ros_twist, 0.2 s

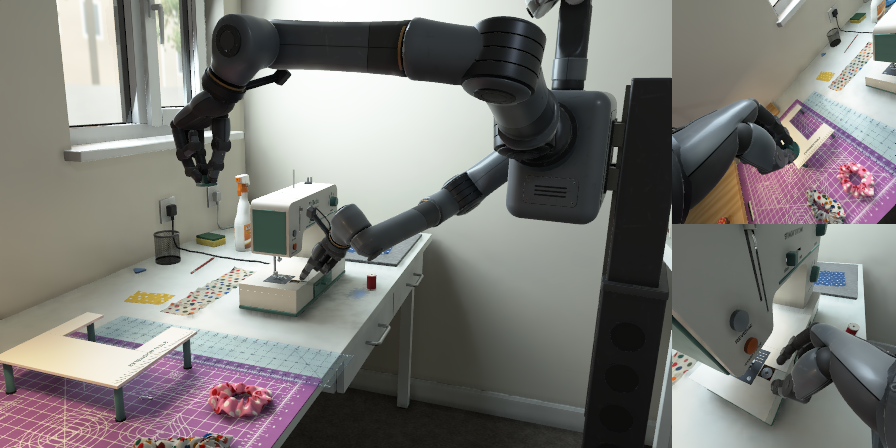R 615 88 101, 54 27 -80, 27 -95 -14, 12, tips 17 27 124, 25 67 125, 6 44 75, -13 40 66. L 515 553 422, -2 2 -100, -100 8 2, 5, tips 17 -36 123, 25 -58 125, 6 -56 125, -14 -42 56. Base. Camera -89 1225 549, 47 -85 -23, -88 -48 1

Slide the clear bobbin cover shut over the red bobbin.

right_twist: {linear: {x: -0.125, y: -0.021, z: 0.000}, angular: {x: 0.00, y: 0.00, z: 0.00}}
right_gripper: {position: 0.006}
right_thumb: {thumb_x: 0.000, thumb_y: 0.007, thumb_z: 0.000}
right_index: {index_x: 0.000, index_y: -0.008, index_z: 0.000}
right_middle: {middle_x: 0.000, middle_y: 0.000, middle_z: 0.008}
right_ring: {ring_x: 0.000, ring_y: 0.000, ring_z: 0.005}
left_twist: {linear: {x: 0.000, y: 0.000, z: 0.000}, angular: {x: 0.00, y: 0.00, z: 0.00}}
left_gripper: {position: 0.000}
left_thumb: {thumb_x: 0.000, thumb_y: 0.000, thumb_z: 0.000}
left_index: {index_x: 0.000, index_y: 0.000, index_z: 0.000}
left_middle: {middle_x: 0.000, middle_y: 0.000, middle_z: 0.000}
left_ring: {ring_x: 0.000, ring_y: 0.000, ring_z: 0.000}
cmd_vel: {linear: {x: 0.000, y: 0.000}, angular: {z: 0.00}}
